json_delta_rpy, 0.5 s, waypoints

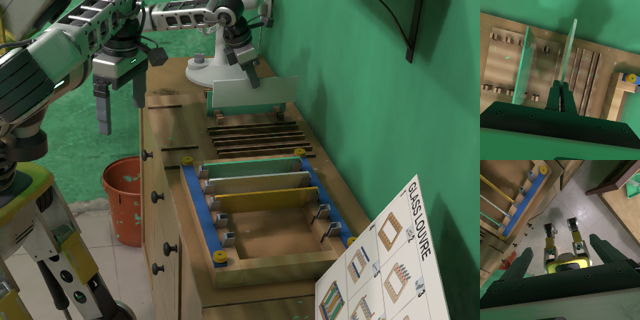R 278 -24 326, 0 0 -100, 0 -100 0, 110. L 305 582 155, 27 26 -93, 60 -80 -5, 5. Base. Camera 908 -1082 941, -31 81 -50, 92 38 5

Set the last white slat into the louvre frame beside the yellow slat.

{"right": {"position": {"x": -0.2, "y": -0.2, "z": 0.0}}, "left": {"position": {"x": 91.3, "y": -176.1, "z": 8.0}, "rotation": {"roll": 6.8, "pitch": 4.9, "yaw": -0.2}, "grip": 0.00}, "base": {"forward": -0.2, "left": 0.0, "turn_left": 0.0}}
